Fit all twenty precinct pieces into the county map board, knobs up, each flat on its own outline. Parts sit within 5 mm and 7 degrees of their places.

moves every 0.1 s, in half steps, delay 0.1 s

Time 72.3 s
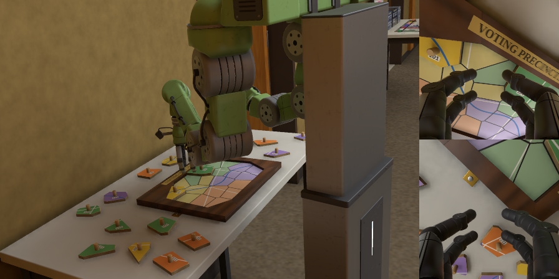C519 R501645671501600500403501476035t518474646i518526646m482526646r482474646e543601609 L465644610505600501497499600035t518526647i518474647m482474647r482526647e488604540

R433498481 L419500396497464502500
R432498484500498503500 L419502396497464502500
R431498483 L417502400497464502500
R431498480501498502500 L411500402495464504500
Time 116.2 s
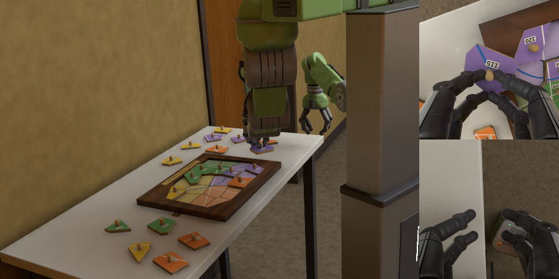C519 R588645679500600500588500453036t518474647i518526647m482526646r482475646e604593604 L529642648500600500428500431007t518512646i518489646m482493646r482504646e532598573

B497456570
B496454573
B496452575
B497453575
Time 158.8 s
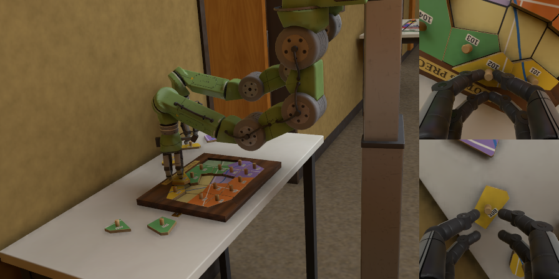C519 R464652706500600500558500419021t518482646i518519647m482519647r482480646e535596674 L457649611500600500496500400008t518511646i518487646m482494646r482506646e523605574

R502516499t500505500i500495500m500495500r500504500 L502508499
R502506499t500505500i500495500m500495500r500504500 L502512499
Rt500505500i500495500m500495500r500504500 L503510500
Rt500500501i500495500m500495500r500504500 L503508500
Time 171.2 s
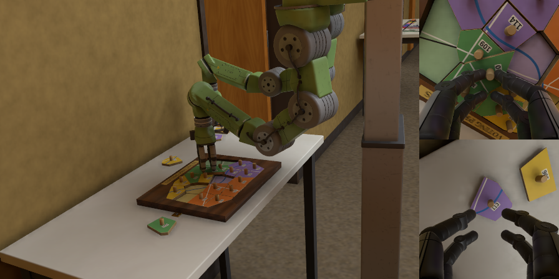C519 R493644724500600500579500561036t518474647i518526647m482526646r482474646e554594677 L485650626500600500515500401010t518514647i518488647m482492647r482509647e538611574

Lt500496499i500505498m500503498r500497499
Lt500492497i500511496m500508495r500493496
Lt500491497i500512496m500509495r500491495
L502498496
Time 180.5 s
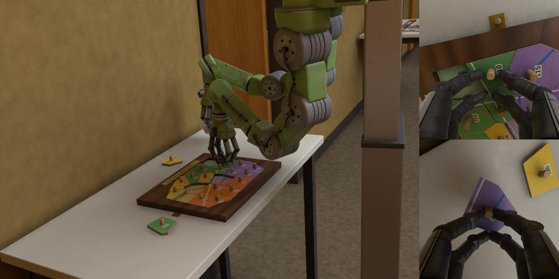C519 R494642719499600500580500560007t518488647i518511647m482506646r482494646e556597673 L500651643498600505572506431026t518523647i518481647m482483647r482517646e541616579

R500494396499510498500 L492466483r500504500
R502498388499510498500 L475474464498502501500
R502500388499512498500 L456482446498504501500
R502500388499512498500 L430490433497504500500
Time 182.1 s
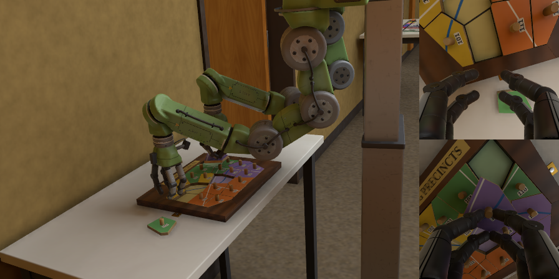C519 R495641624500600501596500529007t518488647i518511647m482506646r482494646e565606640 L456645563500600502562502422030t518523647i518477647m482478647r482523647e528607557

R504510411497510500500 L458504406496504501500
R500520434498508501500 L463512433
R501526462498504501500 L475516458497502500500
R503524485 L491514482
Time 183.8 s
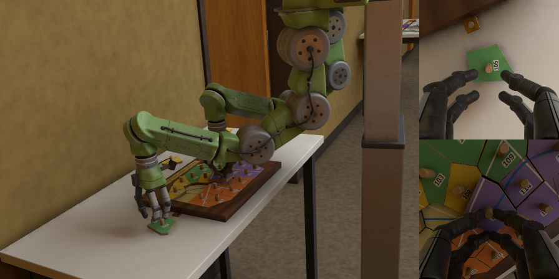C519 R496649605500600500598500522007t518488647i518511647m482506646r482494646e564606635 L447649544501600500560500420030t518523647i518477647m482478647r482523647e521607552

Le511460501
Le511462501
L501498502
hold
R504500502 L503504500t500494500i500505500m500506500r500495500
R504500502498498497500 L503516500
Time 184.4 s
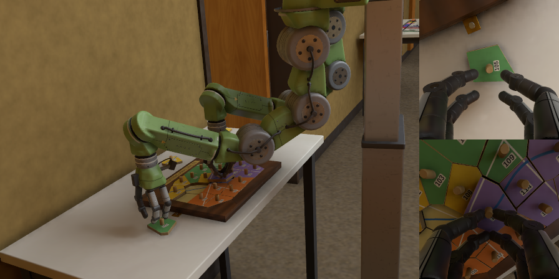C519 R496649605500600500598500522007t518488647i518511647m482506646r482494646e565606636 L447650544501600500560500420028t518522647i518478647m482479647r482522647e521607552

R504500502 L501522502500500503500t500494500i500505500m500506500r500495500
R504502502497498500500 L501524502t500494500i500506500m500506500r500495500
R504506502 L503520500t500495500i500505500m500506500r500495500
R501510502500500500500 L503510500500500500500t500494500i500506500m500506500r500495500
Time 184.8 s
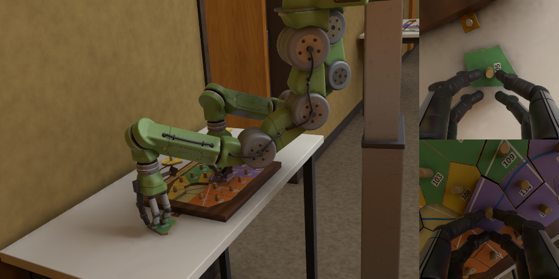C519 R497650605501600498597499524007t518488647i518511647m482506646r482494646e565607636 L447655544500600500560500420013t518514647i518485647m482486647r482516647e522610552

R501510502 L503504500t500495500i500506500m500506500r500495500
R503510500 Lt500499500i500501500m500506500r500495500
R503508500 Lm500506499r500495500
Lr500495500
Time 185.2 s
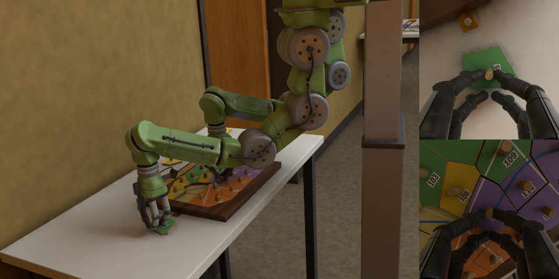C519 R497652605502600498597499523007t518488647i518511647m482506646r482494646e565608636 L447656543500600500560500420010t518512647i518486647m482493647r482510647e522610552

Lr500495500
Lt500496498i500505498m500503498r500497498
Lt500493497i500510496m500509496r500493496
Rt500504498i500494498m500496498r500504498 Lt500491497i500512495m500511495r500491495
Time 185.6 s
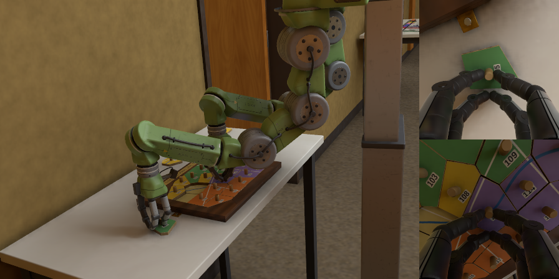C519 R497652605501600498597499523007t518489647i518512647m482506646r482494646e565608636 L447656543500600500560500420008t518511647i518487647m482495646r482508646e522610552

Rt500499500i500499500m500499500r500501500 Lt500492497
Ri500501500m500501500r500499500 L504494502
Rt500499500i500502500m500502500r500498500 L504490502
Rt500498500i500502500m500502500r500498500 L501476502
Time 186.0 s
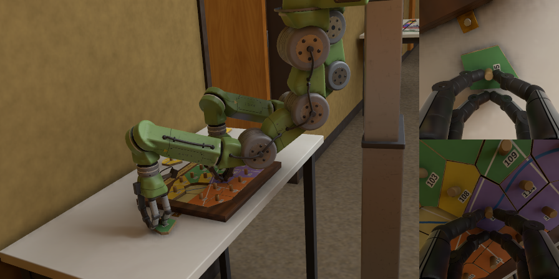C519 R497652605501600498597499523011t518487647i518513648m482508646r482493646e565608636 L447655544500600500560500420007t518510647i518487647m482496646r482507646e522610552

Rt500497500i500503500m500503500r500497500 L501456502
R503494500t500492499i500507499m500510500r500489500 L506442508
R503484500t500491499i500509499m500513500r500486500 L510442520500498500500
R504474505t500494500 L517456538
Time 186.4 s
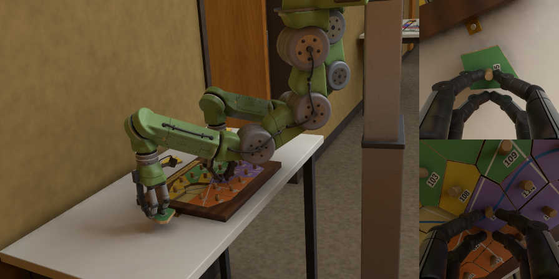C519 R497651605501600498597499523024t518479646i518519647m482516646r482484646e565607636 L448644546499600500560501420007t518510647i518487647m482496646r482507646e522605552

R504468512i500504500m500507501 L524478557499496498500
R504470532 L529494571
R507478561 L532498577502496499500
R500488588 L534498580502494499500
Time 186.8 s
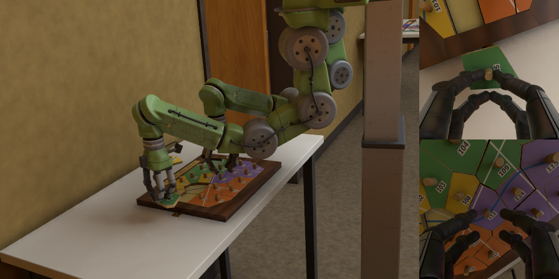C519 R497645613501600498597499523030t518477647i518523647m482523647r482477646e566604639 L453642560500600500562500422007t518510647i518487647m482496646r482507646e526605557

R490496609 L534498583500494500500
R486498622 L529498584500494500500
R484498629503500500500 L522498584502496499500
R487500634 L519498584502496499500
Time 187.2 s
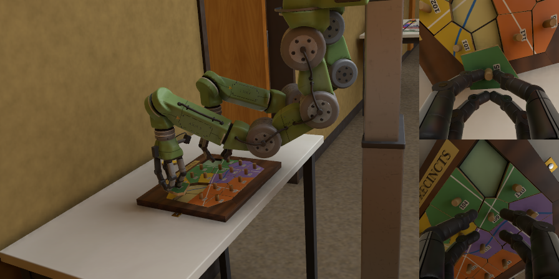C519 R494644638501600498597499523030t518477647i518523647m482523647r482477646e567603646 L459641579500600499565500424007t518510647i518487647m482496646r482507646e529606562

R494500636 L525500584502494499500
R507500636 L532500584501494502500
R521498635 L535498581501496502500
R533498631 L543498578502496499500
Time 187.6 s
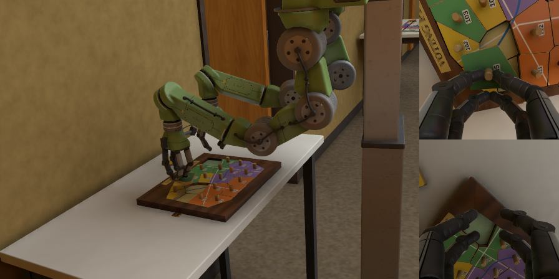C519 R494644668501600498597499523030t518477647i518523647m482523647r482477646e566601654 L464642597499600499568500427007t518510647i518487647m482496646r482507646e530607568

R543500624 L546496576502494499500
R537498620504500502500 L543498573502494499500
R526498622 L540498575502496499500
R514500626 L537500577502496499500
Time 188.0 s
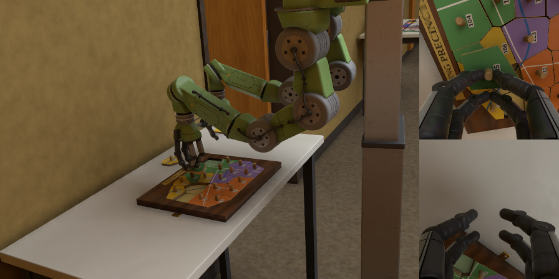C519 R501644696500600498597500523030t518477647i518523647m482523647r482477646e567599661 L473641614500600499571500430007t518510647i518487647m482496646r482507646e532606573

R510500627 L533500578503494500500
R508498628 L533498578501494502500
R510498627 L534498577500496500500
R509498622 L532500574502496499500
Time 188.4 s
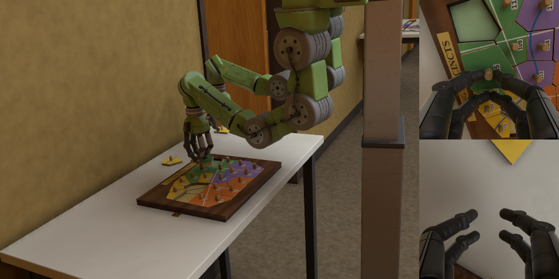C519 R502645724501600498597500523030t518477647i518523647m482523647r482477646e560595676 L480642632500600499574499433007t518510647i518487647m482496646r482507646e531607582

R508500612504500502500 L530504568503496500500
R505506592 L524514554503496500500
R504514560 L517526535
R502514532 L509528518
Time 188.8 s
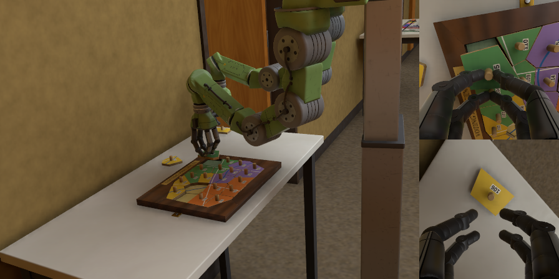C519 R503647745500600499597500523030t518477647i518523647m482523647r482477646e555591688 L485645645500600499576500435007t518510647i518487647m482496646r482507646e530609589

R500512510 L505522504
R499506498 L503514498
R499502496503500500500 L502506496
R500498497
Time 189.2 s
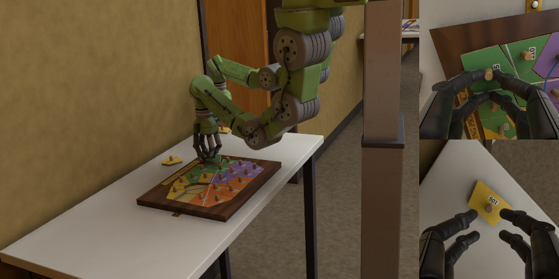C519 R503649747500600500597500523030t518477647i518523647m482523647r482477646e555592689 L486649646500600500576500435007t518510647i518487647m482496646r482507646e531612589

hold
Le504460495
Le504460495
Le504460495
R499496493 L499498493
hold
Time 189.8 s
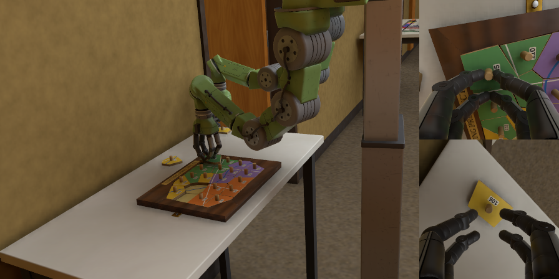C519 R503649747500600500597500523030t518477647i518523647m482523647r482477646e555592689 L486649646500600500576500435007t518510647i518487647m482496646r482507646e531612588

L499498496
hold
hold
R502510499t500502500i500498500m500497500r500501501 L502500499500504500500
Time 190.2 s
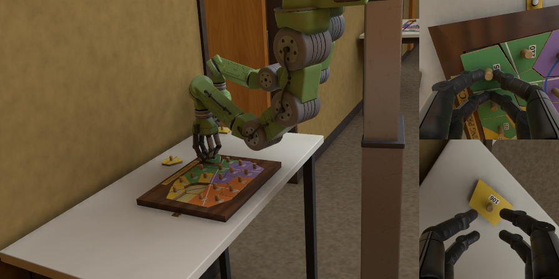C519 R503649746500600500597500523030t518477647i518523647m482523647r482477646e555592689 L485649646500600500576500435007t518510647i518487647m482496646r482507646e531612588

R503520498t500505500i500494500m500494500r500504501 L502502499500506500500
R503524498t500505500
R502524499t500505500i500494500m500494500r500506500 L500502497
R500514497t500505500i500494500m500494500r500506500 L500506497
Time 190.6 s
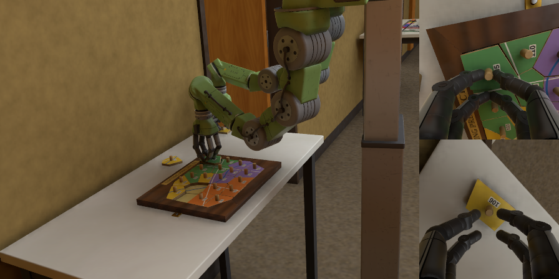C519 R503654746500600500597500523019t518482647i518517647m482517647r482481647e555594689 L485650646500600500574500433007t518510647i518487647m482496646r482507646e531612588

R502506496t500505500i500494500m500494500r500506500 L502510499
Rt500505500i500494500m500494500r500506500 L503512498
Rt500505500i500494500m500494500r500506500 L502508496
Rt500501500i500499500m500494500r500506500 L500504497
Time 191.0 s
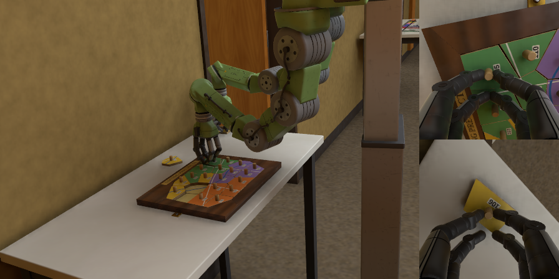C519 R503655746500600500597500523009t518487647i518512648m482510647r482489647e555594689 L485652646500600500574500433007t518510647i518487647m482496646r482507646e531613588

Rt500500499m500494499r500506499
Rt500504499i500495498m500497499r500503499
Rt500508497i500489496m500494496r500507496
Rt500510497i500486495m500491495r500510495 Lt500495498i500509497m500507497r500493497
Lt500498499i500503499m500502499r500498499
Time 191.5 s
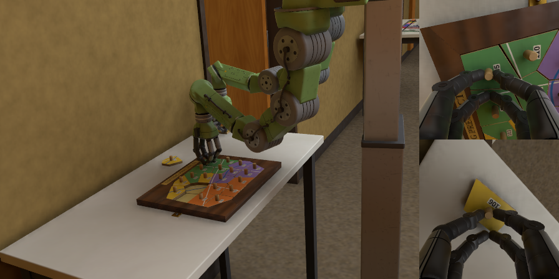C519 R503656746500600500597500523008t518488647i518512647m482506646r482493646e555594689 L485653646500600500574500433007t518510647i518487647m482496646r482507646e531613588

Rr500508496 Lt500501500i500499500m500499500r500501500
R502492499 Lt500501500i500499500m500499500r500501500
R502484499 Lt500502500i500498500m500498500r500502500
R500464497 Lt500502500i500498500m500498500r500502500
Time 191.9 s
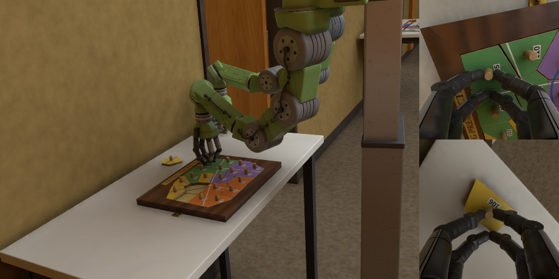C519 R503654746500600500597500523007t518488647i518512648m482505646r482494646e555594689 L485653646500600500574500433011t518512647i518485647m482494646r482509646e531613588

R498448491500502500500 L502496496t500505500i500495500m500493500r500506500
R495442474500506500500 L502478496t500510500i500490500m500485500r500512500
R490448452500512500500 L502458496t500514499i500485499m500481500r500516500
R482466421500522500500 L501438492t500513499i500487499m500482500r500515500
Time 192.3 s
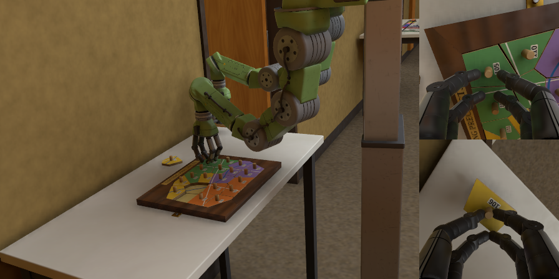C519 R502643741499600501598500518007t518488647i518512648m482505646r482494646e555591686 L485648646500600500574500433031t518523647i518476647m482481646r482520646e531611588

R472486392499530498500 L498428481500496500500t500508500i500493500r500510500
R466496374499534498500 L494442456500488500500i500498500
R464498366499538498500 L489462427500480500500
R465500363497538500500 L485482403500474500500r500501500
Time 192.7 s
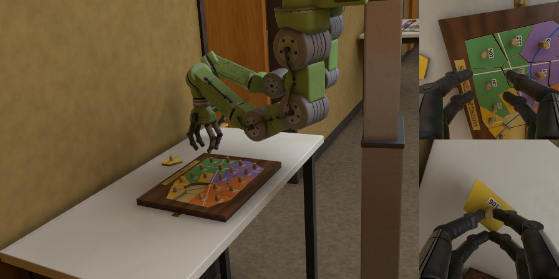C519 R495641716500600501600500493007t518488647i518512648m482505646r482494646e557596672 L484636637499600501580501440046t518531647i518469646m482470646r482530646e532602583

R465500363498538501500 L480494389499468498500
R466500364498540501500 L460500397499466498500
R464500366497540500500 L439500408498466501500
R463502367497538500500 L427500409498466501500
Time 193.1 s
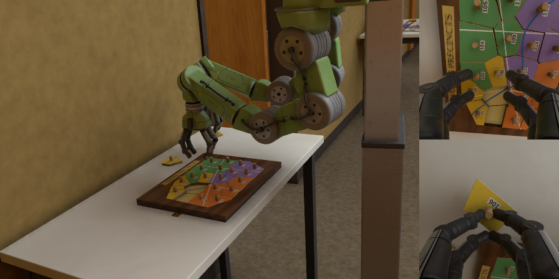C519 R488641686500600501593501464007t518488647i518512648m482505646r482494646e558600660 L476635614500600501592501461046t518531647i518469646m482470646r482530646e534601572

R464502369497538500500 L429500401497466500500
R466500367497538500500e481498459 L434500389498466501500
R467498366499538498500 L441498378498464501500
R468498368500538500500 L453498367498466501500
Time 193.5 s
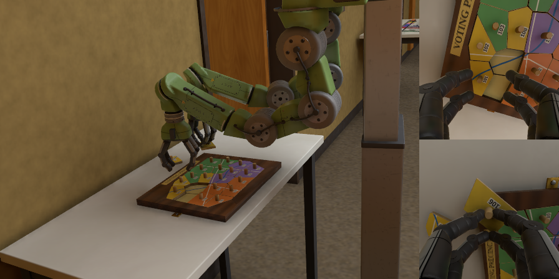C519 R480641657501600501579500439007t518488647i518512648m482505646r482494646e554601651 L461635590500600501599500487046t518531647i518469646m482470646r482530646e529601566

R468498370498540501500e469498456 L464498361498466501500
R466498372497538502500e465494454 L477500359498466501500
R466500372498538501500 L487500356498466501500
R469500372498538501500 L499498359498466501500
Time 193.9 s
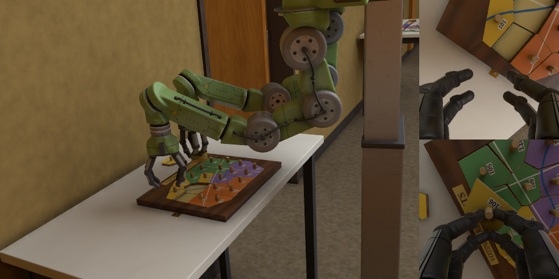C519 R473642629501600501558500419007t518488647i518512648m482505646r482494646e546600640 L456636559500600501599500513046t518531647i518469646m482469646r482530646e528601556

R469496372498538501500 L510498363497466500500
R469498372498538501500 L525500369497464500500
R470498374497538502500e473494465 L534498377497464500500e529458472
R474502381497536502500e462474441 L543498389497466500500e530460477
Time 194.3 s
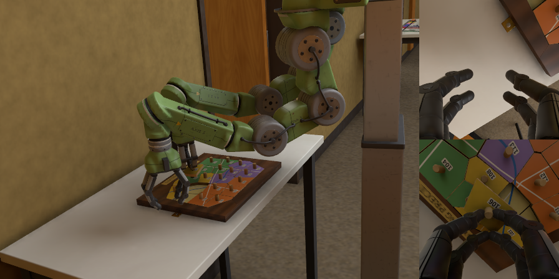C519 R466642600501600501532500405007t518488647i518512648m482505646r482494646e536597627 L461636530500600501592499538046t518531647i518469646m482469646r482530646e531597549

R476508394498532501500e466460446 L544496403498468501500e521486478
R483520422498524501500 L531498416498472501500
R489526453498516504500 L511498433497476500500
R494528479 L501500459497486500500
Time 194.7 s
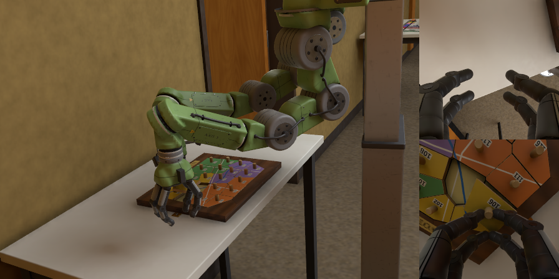C519 R463646582501600501514501401007t518488647i518512648m482505646r482494646e531590617 L467636511500600501582500558046t518531647i518469646m482469646r482530646e533596544

R499522496497502502500 L500498480498494501500
hold
R504502502 L503496500
hold
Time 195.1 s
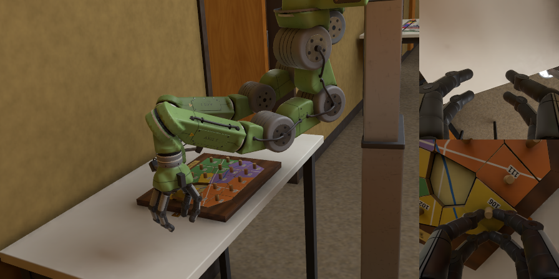C519 R462649582500600500513500401007t518488647i518512648m482505646r482494646e531591617 L467636508499600500580500560046t518531647i518469646m482469646r482530646e532596543

L503498500
R501498502
hold
R504498505 L502498503
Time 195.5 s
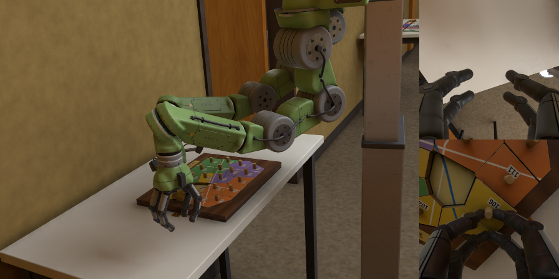C519 R462649581500600500513500401007t518488647i518512648m482505646r482494646e531591617 L467636508499600500580500560046t518531647i518469646m482469646r482530646e532596543

R503498508 L505498506
hold
hold
hold
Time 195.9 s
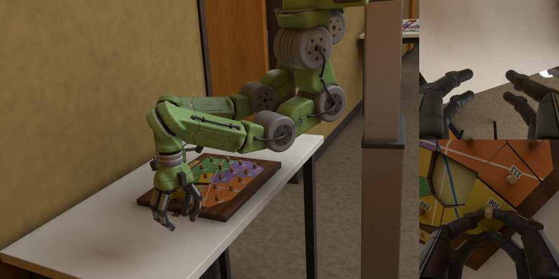C519 R462649582500600500513500401007t518488647i518512648m482505646r482494646e531592617 L467636508499600500580501560046t518531647i518469646m482469646r482530646e533596543

R504500502500498500500
hold
R504502502500498500500
R504502502
R504506502
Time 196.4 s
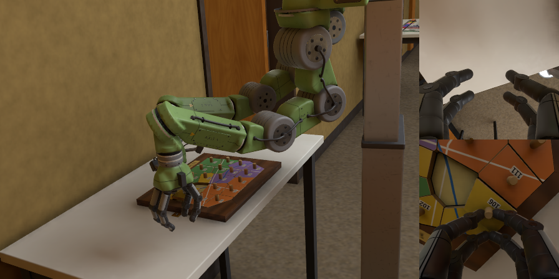C519 R462650582501600500514500401007t518488647i518512648m482505646r482494646e531592617 L467636508499600500580501560046t518531647i518469646m482469646r482530646e533596543

R503510500
R502512499
R502510499
hold
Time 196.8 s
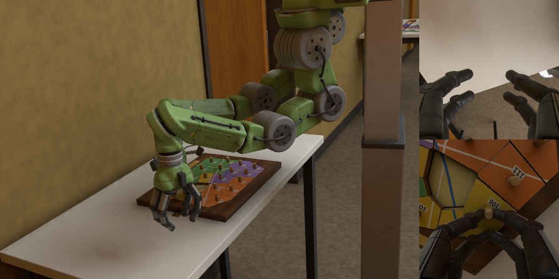C519 R462652582501600500514500401007t518488647i518512648m482505646r482494646e531592617 L467636508499600500580501560046t518531647i518469646m482469646r482530646e533596543

hold
Rt500507497i500490496m500494497r500506497 L503498500500498500500
Rt500502499i500497499m500498499r500502499
Rt500499500i500501500m500501500r500499500
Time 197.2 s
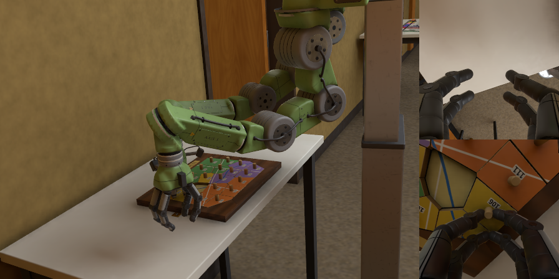C519 R462653582501600500514500401007t518488647i518512648m482505646r482493646e531592617 L467636508499600500580500560046t518531647i518469646m482469646r482530646e533596543

Rt500499500i500501500m500501500r500499500
Rt500498500i500502500m500502500r500498500
Rt500498500i500502500m500502500r500498500
R502490503t500495499i500505499m500507500r500494500
R502478503t500491499i500509499m500513500r500488500
R502468509m500513500r500488500
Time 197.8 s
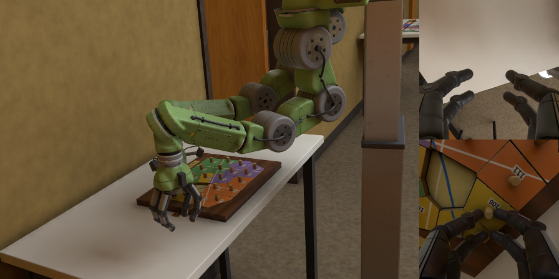C519 R462651582500600500514500401017t518483647i518516647m482511646r482488646e531592617 L467636508499600500580500560046t518531647i518469646m482469646r482530646e533596543

R500464520m500509501r500491501
R494470548t500499500m500505501
R490482579
R484492606
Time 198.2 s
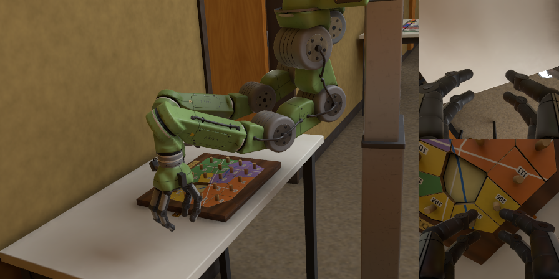C519 R461645590500600500514500401030t518477647i518523647m482522647r482478647e531593622 L467636508499600500580500560046t518531647i518469646m482469646r482530646e533596543

R480496627
R478498636
R480500634
R480498634
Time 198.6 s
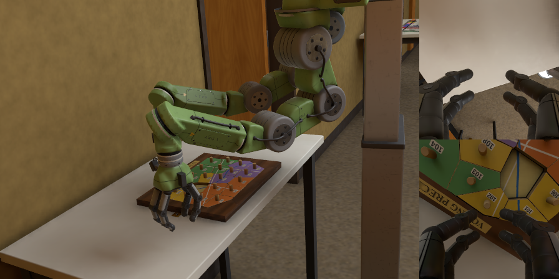C519 R455645617500600499514499401030t518477647i518523647m482523647r482477647e529595636 L467636508499600500580500560046t518531647i518469646m482469646r482530646e533596543

R478498636 L503498500
R477498637
R480498634
R481502626
